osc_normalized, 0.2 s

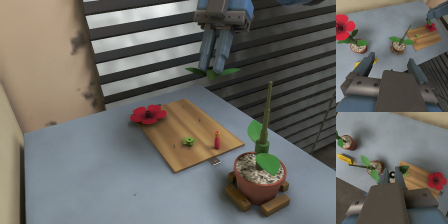R 609 -181 233, 53 19 -83, 34 -94 0, 18. L 536 91 258, 51 -48 -72, -69 -73 0, 94. Base. Camera 958 144 411, -51 -70 -50, -78 63 -7

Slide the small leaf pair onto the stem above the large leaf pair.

[0.007, 0.196, 0.198, -0.007, -0.002, -0.224, 0.70, 0.000, 0.000, 0.000, 0.000, 0.000, 0.000, -1.00, 0.000, 0.000, 0.000]
